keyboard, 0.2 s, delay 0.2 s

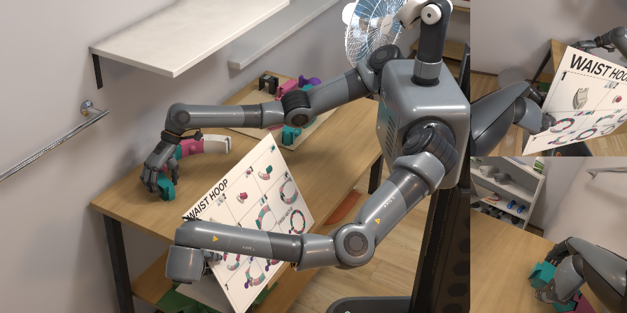R -236 1163 1538, 9 99 -10, -75 0 -66, 51, tips 17 12 124, 26 79 125, 6 80 125, -15 79 121. L -71 1056 1108, 67 50 55, 74 -51 -44, 0, tips 17 -39 124, 24 -52 125, 6 -53 124, -13 -53 121. Camera 1205, -1 57 82, 100 2 0

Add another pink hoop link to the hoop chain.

R> r15 x1
